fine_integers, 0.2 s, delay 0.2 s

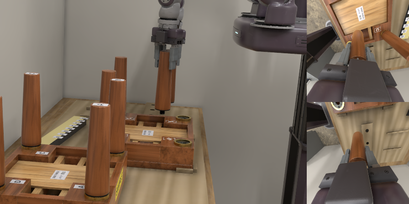R 365 -168 1110, 0 0 -100, 100 5 0, 45. L 378 45 1130, 0 -1 -100, 88 -47 0, 45. Base. Camera 329 1748 1391, 5 -97 -22, -100 -6 6
36480,-16843,110996,21594,22729,-1,4467,37775,4471,112977,26858,16141,-95,4500,0,0,0

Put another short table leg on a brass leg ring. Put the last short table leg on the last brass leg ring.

32805,-8178,112572,9794,29865,4,3002,34468,14670,113008,18492,25389,-64,3007,-7,-6,1
